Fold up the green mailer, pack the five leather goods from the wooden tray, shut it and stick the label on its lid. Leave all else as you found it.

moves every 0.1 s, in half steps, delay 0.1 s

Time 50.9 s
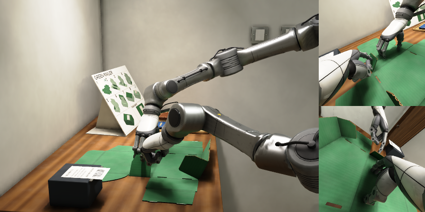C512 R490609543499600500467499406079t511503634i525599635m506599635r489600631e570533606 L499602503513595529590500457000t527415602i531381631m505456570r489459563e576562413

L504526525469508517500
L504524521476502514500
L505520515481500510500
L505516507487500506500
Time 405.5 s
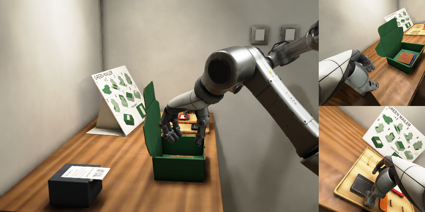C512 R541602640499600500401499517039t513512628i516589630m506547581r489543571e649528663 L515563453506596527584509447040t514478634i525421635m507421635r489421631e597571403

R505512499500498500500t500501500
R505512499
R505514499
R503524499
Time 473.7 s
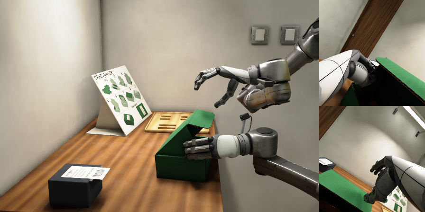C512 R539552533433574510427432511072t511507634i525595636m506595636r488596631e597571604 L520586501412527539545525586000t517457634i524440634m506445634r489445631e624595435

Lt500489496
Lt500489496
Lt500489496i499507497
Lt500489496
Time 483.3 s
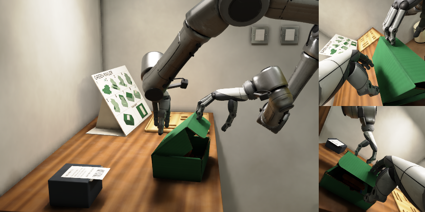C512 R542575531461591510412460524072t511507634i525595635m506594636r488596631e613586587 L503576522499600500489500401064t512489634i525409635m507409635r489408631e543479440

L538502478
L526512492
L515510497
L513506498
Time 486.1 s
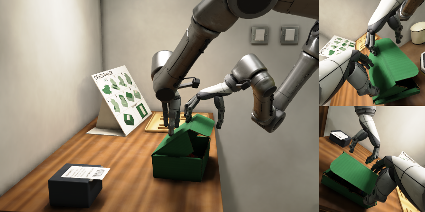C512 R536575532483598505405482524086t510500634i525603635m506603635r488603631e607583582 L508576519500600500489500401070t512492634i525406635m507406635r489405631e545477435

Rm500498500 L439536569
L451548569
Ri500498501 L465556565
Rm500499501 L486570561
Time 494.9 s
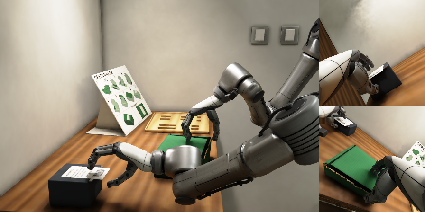C512 R534589533501600500403501524072t511507634i525595635m506595635r488596631e609585581 L460594472424564511563577491052t513483634i525414635m507417635r489416631e567544406

L503496502t500498500i500505500m500504500r500505500
Lt500498500i500504500
Lt500498500m500501500r500502500
Lt501486498i499508499m500504500
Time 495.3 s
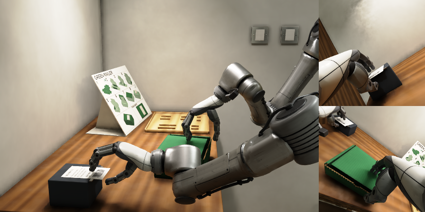C512 R534589533501600500403501524072t511507634i525595635m506595635r488596631e609585581 L460594472424564511563577491040t514478634i525422635m507422635r489422631e567544406

Rt501504500i500496500m500497500r500497500 Lt500499500i500502500m500502500r500503500
Rt501508500i500492500m500493500r500493500 Lt500499500i500503500m500504500r500505500
Rt502510500i500489500m500491500r500490500 Lt500500501i500503500m500504500r500505500
Rt502511500i500489500m500490500r500490500 Li500504500m500504500r500505500
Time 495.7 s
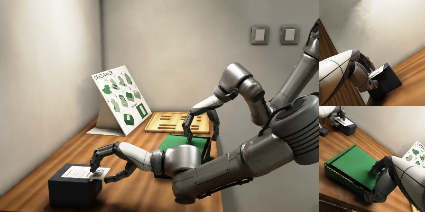C512 R534589533501600500403501524061t512512634i525589635m506590635r488591631e609585581 L460594472424564511563577491031t515473634i525426635m507425635r489426631e567544406

Rt502510500i500495500m500489500r500490500 Lt500497500i500504500m500504500r500505500
Rt500502500i500496500m500495500r500495500 Lt501496500i500503500m500504500r500505500
Rt500501500i500496500m500496500r500496500 Li500504500m500504500r500505500
Rt500498500i500501500m501500500 Lt501497500i500504500m500504500r500505500
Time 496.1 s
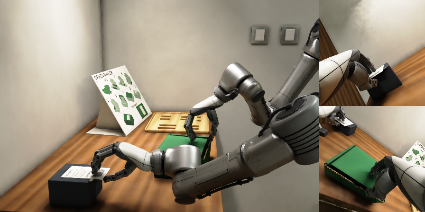C512 R534589533501600500403501524042t514521634i525580635m506580635r488580631e609585581 L460594472424564511563577491021t515468634i525432635m507431635r489432631e567544406

Rt500506500i499498500m500498500 Lt501497500i500504500m500504500r500505500
Rt500499500i500499500m500499500 Lt501496500i500504500m500504500r500505500
Rt500502500i500497500 Li500504500m500504500r500505500
Rt500508499i500496500m500497500 Lt501497500i500504500m500504500r500505500
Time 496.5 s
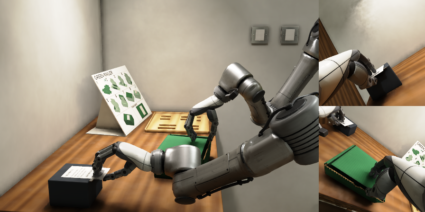C512 R534589533501600500403501524039t514523634i525578635m507578635r488578631e609585581 L460594472424564511563577491012t516464634i525437635m506436635r489439631e567544406

Rt500500501i500500501m500499500 Lt501497500i500504500m500504500r500505500
Rt500501500i500499500 Lt501496500i500504500m500505500r500504500
Rt499497500i500501500m500502500 L503494502i500499500m500499500
Rt500499500m500501500 L503488502t500497500i500499500m500499500r500501500
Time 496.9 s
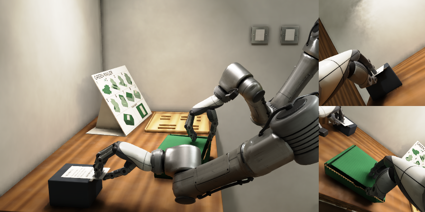C512 R535588533501600500403501524035t514525634i525576635m507577635r488578631e609585581 L460593472424564511563577491007t516463635i525440636m507439636r489444632e567544406

R498496508499490502500e491490527 L506476501t501493498i499505499m500503499r500502499
R490492522499468502500e488482565 L509462501t501492497i499506498m500504499
R484488532500450500500e490476582 L513440501t500492497i499507498m500505499r500502499
R484486537500444500500e493474581 L518412501t500493498m500503499
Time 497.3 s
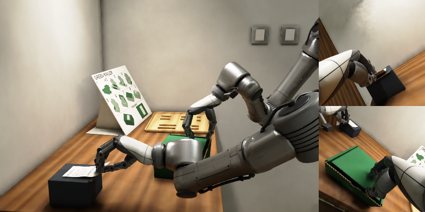C512 R533588536501600500400501509037t514524634i525577635m507578635r488578631e608583588 L461588472424564511564577491000t518456633i524443635m507441635r489445631e568542404

R482484536499444502500e494470579 L527400506t500493498i499505499m500503499
R481486533497444501500 L541404521t500492497i499506498
R480486535497444501500 L555426541501502503500t500490496i499507497m499504498e497474489
R481486537499442502500 L568458562501504505500t500489496i499507497r500501500e494496506
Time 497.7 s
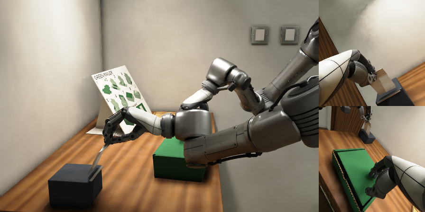C512 R528586543501600501405501468037t514524634i525577635m507578635r488578631e606577604 L468568475424564511563577491000t518456633i524444635m507442635r489446631e568533396

R481486537499442502500 L576480576501504505500t500488496i499507497m500505498e492520521
R482486536497444501500 L579492580501504505500t500487495i499508497m500505498e492532530
R480484535497444501500 L580498581500504507500t500486495i498509497r500501499e490538538
R480484535497444501500 L580500581500504507500t501485494i498509496m499506497e488542544
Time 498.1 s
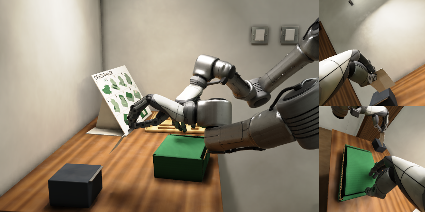C512 R524583550500600501427501432037t514524634i525577635m507578635r488578631e603567619 L483564490422561514560579490000t518455633i525444635m507443635r489447631e567534399

R480486535497444501500 L580500581501504505500t501484494i498510496e491544548
R480486535498444499500 L580498581501504505500t501482493i498511495m500507497e492546553
R484486528498456499500 L581498579501504505500t501482492e492544558
R494490515497478501500 L580500578500504504500t501481492i497512495e492544562
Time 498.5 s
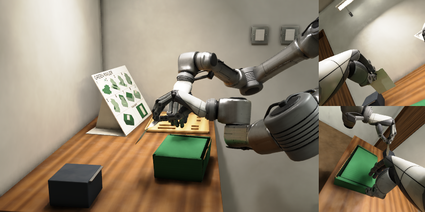C512 R519581557500600501460501408037t514524634i525577635m507578635r488578631e598555626 L500564508420558517556582489000t518455633i525444635m507443635r489448630e565543408

R501494503499494502500 L580498578500504504500t501480491i497513494m499508496e493544568
L581498579501504505500t501479491i497514494e498544572
L574510572502504508500t501478490m499509496e504544569
R500500500500500500500 L563536559501504510500t501477490i496514494r500501500e513546561
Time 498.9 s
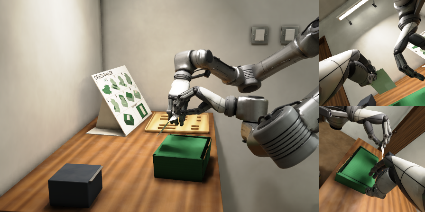C512 R519580558499600500466500406037t514524634i525577635m507578635r488578631e596553627 L517563525418554520553584488000t518455633i526444635m506443635r489448630e564553423

R501500498 L545542542502502508500t501477489e516540544
L521522519502502504500t501477489i497515493
Lt501477490
L502498497t501477490
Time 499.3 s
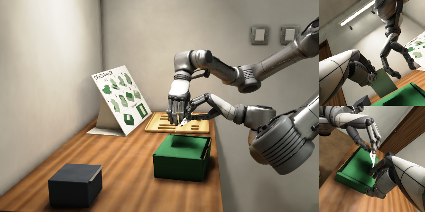C512 R519580558499600500466500406037t514524634i525577635m507578635r488578631e596553627 L524570533416550521548587488000t518455633i527445635m506443636r489449630e567561432

Lt501477490i494513494m499510495r500501500
Lt501477489m499510494
Lt502477489
R504496498 L502498497t501477489i495515493r500501500
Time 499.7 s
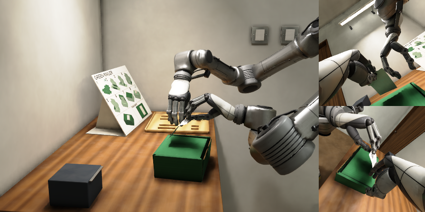C512 R519580558499600500466500406037t514524634i525577635m507578635r488578631e596553627 L524570533416550521549586488000t518455633i526444635m506443635r489449630e567561432

L503498495t501477490
Lt501478490
Lt501478490r500501500
Lt501478490i501517492m500507496
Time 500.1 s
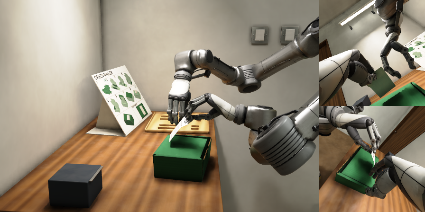C512 R519580558499600500466500406037t514524634i525577635m507578635r488578631e596553627 L524570532416550521549586488000t518454633i520443635m505445634r489450630e567561432

Lt500478490
L503508499t500478490r500501500
L504518498t500477489i493512494m500511494
L505524499t500477490
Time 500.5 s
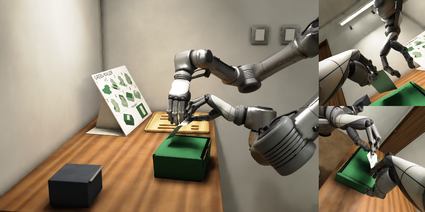C512 R519580558499600500466500406037t514524634i525577635m507578635r488578631e596553627 L525571532416550521549586488000t518455633i529447634m506442636r489451630e567561432

R500498496 L505526499t500478490i494513494
R494504462 L511526497t500478490i498516493m500508496r500501500e505508503
R486510420 L517526494t500478490
R483514398 L521528491t500478490
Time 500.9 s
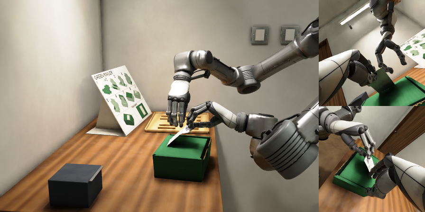C512 R518581553499600500466500406037t514524634i525577635m507578635r488578631e595553625 L526577532416550521548587488000t518455633i527445635m507443635r489452630e569563432

R482518395 L521530491t500478490i493513494m499510495
R489530427 L517532494t500477490m499511494
R497540466 L516534496t500478490
R501536491 L512522500t500478490i498516493m499508496e505506503
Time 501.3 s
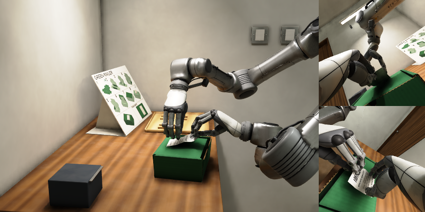C512 R514587535500600500466500406037t514524634i525577635m507578635r488578631e587556612 L530584530416550521549587488000t518455633i522444635m507444635r489452630e573567431

R503524499 Lt500478490e498498503
R503516499 Lt500478490i500517492
R503514499 Lt500478490
R503514499500498500500 Lt499478490
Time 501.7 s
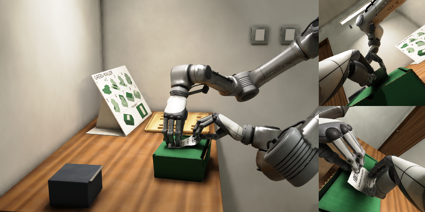C512 R514591534499600500466500406037t514524634i525577635m506577635r488578631e588558610 L531586531416550522549587488000t518455633i519444635m506445634r489452630e573568431

Lt499478490
Lt499478490
Lt498478490
Rm500501501 Lt498478490
Ri501501500m500502501 Lt498478490
Lt498481492m500506497
Lt499492497i502507497m500502499
